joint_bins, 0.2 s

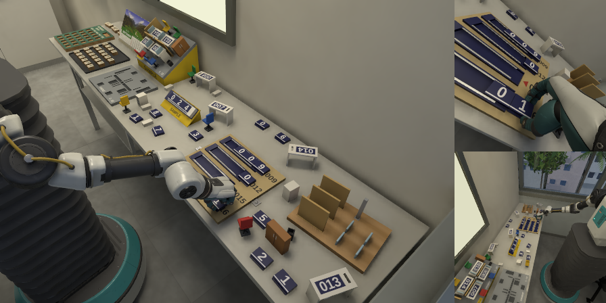R joints -3 44 67 56 -31 -14, 382 -577 28, 5 -1 -100, 99 -15 5, 29, tips 15 25 124, 23 68 125, 6 70 125, -10 42 57, -22 41 51. Torso joints 458. Base. Camera 0 -987 754, 53 52 -68, 69 -72 -1

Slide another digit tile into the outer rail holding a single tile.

124 124 138 112 127 144 38 128 128 128 128 128 128 128 128 128 128 128 128 128 128 128 128 128 128 128
